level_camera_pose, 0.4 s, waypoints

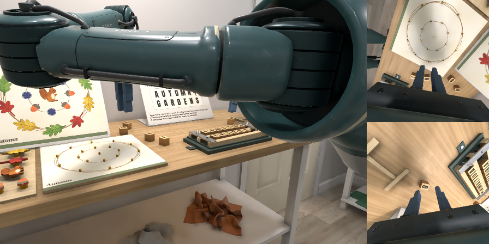R 192 174 903, -19 95 -26, 0 -27 -96, 37. L -149 115 605, 2 100 1, -74 1 67, 18. Base. Camera 234, 0 25 97, 100 -2 0
R548544476481595474500473404037 L463529401502600501426501567018 B500500500

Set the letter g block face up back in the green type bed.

R548544475499600496446496416037
